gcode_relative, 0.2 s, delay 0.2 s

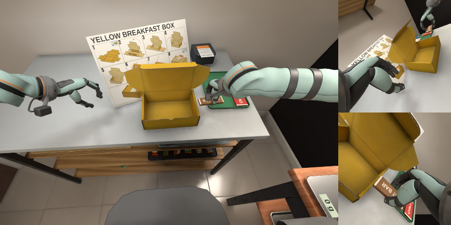R 462 -191 985, -1 0 -100, 100 3 -1, 29, tips 12 17 105, 18 57 106, 4 59 105. L 438 217 1038, 6 -28 -96, -81 55 -21, 28, tips 13 -19 105, 18 -60 105, 3 -60 105. Base. Camera 112 -5 1402, 58 -4 -81, -7 -100 1

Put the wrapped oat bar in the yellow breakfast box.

T1 G91 G1 X6.3 Y45.7 Z-2.0 A0.0 B0.0 C0.0 S13.7
T2 G91 G1 X0.0 Y0.0 Z0.0 A0.0 B0.0 C0.0 S27.5
